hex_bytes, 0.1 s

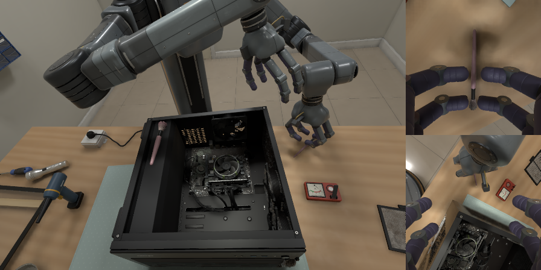R 148 383 487, 30 94 -15, 45 -28 -85, 119, tips 22 -71 176, 22 68 176, -22 67 176, -22 -67 176. L 297 646 473, 9 98 -15, -60 17 78, 14, tips 22 18 154, 22 -15 153, -22 -15 153, -22 15 153. Camera 681, -12 75 65, 99 16 0

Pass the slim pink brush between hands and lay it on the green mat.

8028037FC8008008004458008278008008008008008008008008008008017F885F7C17EC7F3EAD800800800800800800800800800800800800
